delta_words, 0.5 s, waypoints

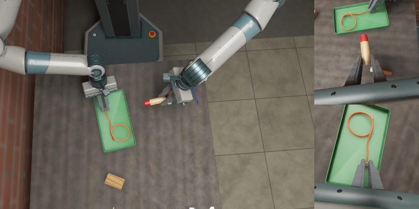R -213 1179 311, 0 93 -38, -94 -12 -31, 10. L 38 1078 322, -41 91 -10, -24 0 97, 24. Camera 2003, 1 96 27, 100 -1 0

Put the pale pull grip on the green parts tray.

R right 1 up 3 open 14 L left 2 tipaway 0 close 3
